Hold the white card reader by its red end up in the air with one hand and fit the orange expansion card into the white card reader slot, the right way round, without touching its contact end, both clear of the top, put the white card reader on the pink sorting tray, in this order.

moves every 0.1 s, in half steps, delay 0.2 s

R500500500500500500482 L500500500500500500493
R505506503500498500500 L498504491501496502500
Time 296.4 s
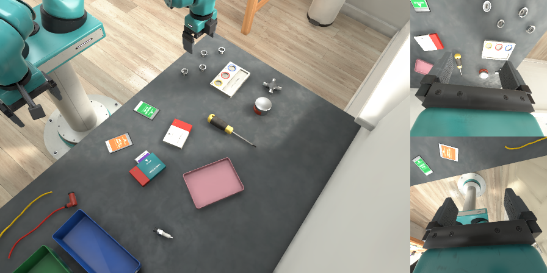C561 R409651348500600500436500423094 L507671432500600500564500576094

R517512507500494500500 L494510478504488505500
R526522512500488500500 L492516464505480506500
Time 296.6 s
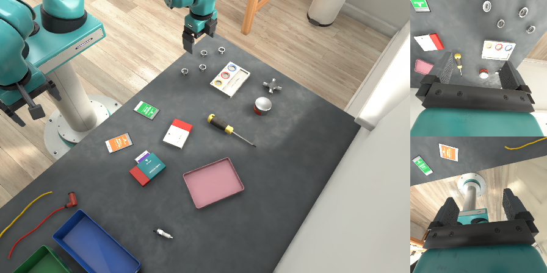C561 R409651348500600500436500423084 L507671432500600500564500577089

R536532516500484500500 L489520454506472510500
R539536517500480500500 L487522452506468513500
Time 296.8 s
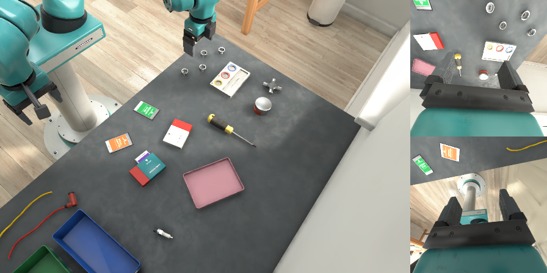C561 R412653349500600500438500421076 L506672429498600502560500580087

R536534516500478500500 L488522460506468513500
R532530515500478500500 L490520464506468513500
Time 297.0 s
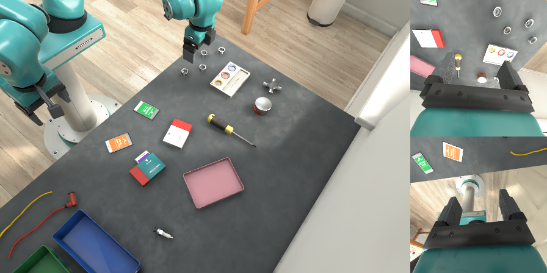C561 R416657351500600500444500417076 L505674423494600504550500586087

R529530512500478500500 L489518467506468513500
R525530510500478500500 L491518468505468514500
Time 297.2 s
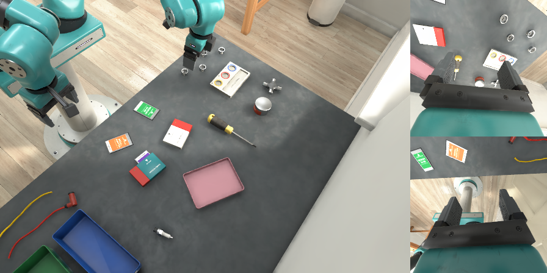C561 R419660353500600500451500413076 L504677419488599505539500592087

R522528510502478499500 L491518471503468516500
R522528510502478499500 L492518473502466514500
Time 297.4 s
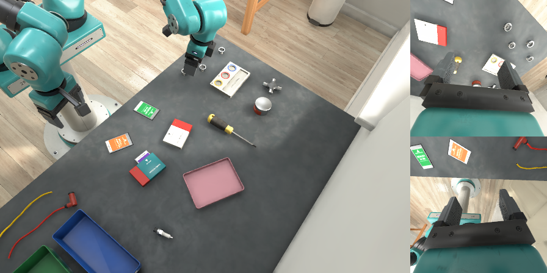C561 R422664354499600500459499409076 L503679416483598505528500596087

R519528510500478500500 L492518473502466514500
R518530508499478498500 L492518473500466516500
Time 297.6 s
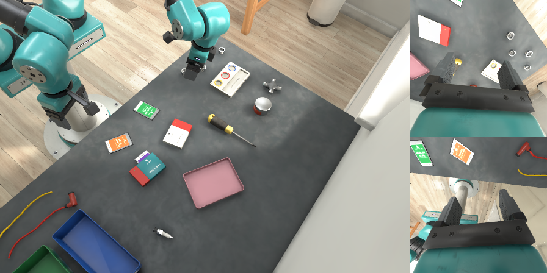C561 R425667355500600500466500406076 L502681412477597504516500599087

R518530508499478498500 L492518473500468516500
R518528508500478500500 L493516474499468514500
